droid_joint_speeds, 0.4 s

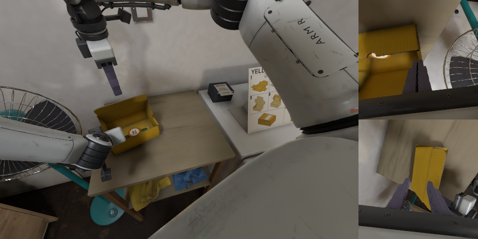R joints 119 11 -112 63 -67 82 -40, 596 -80 1118, 21 -1 -98, -98 5 -21, 45. L joints 121 -8 -145 107 -134 50 139, 562 20 950, 77 -3 -64, 5 100 1, 2. Torso joints 398. Base. Head -33 46. Camera 137 -45 1368, 58 -38 -72, -55 -84 0

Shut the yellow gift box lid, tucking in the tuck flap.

[-0.02, 0.14, -0.05, 0.43, -0.09, -0.19, 0.24, 0.65, 0.00, 0.00, 0.00, 0.00, 0.00, 0.00, 0.00, 1.00, 0.000, 0.000, 0.000, 0.000, 0.00, 0.00]
